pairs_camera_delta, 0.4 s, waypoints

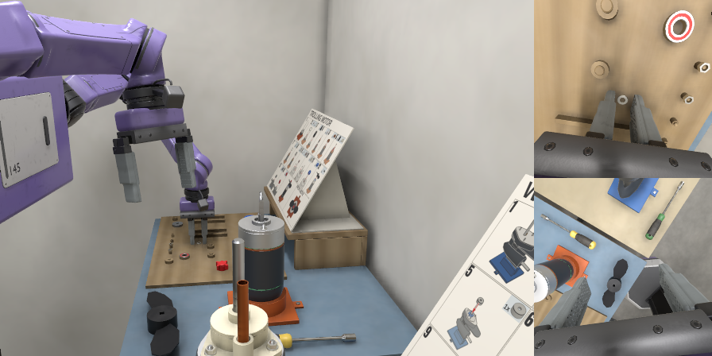R -164 14 714, 13 98 14, -66 19 -73, 94. L -198 176 1319, 0 97 26, -99 4 -14, 24. Base. Camera 535, 0 -97 -26

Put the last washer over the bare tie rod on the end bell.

R: position x=+0 y=+0 z=+0 | L: position x=+0 y=+0 z=+0 rotation rx=-0.2 ry=+0.1 rz=-0.3 grip=-8 | base forward=+0 left=+0 turn_left=+0.0
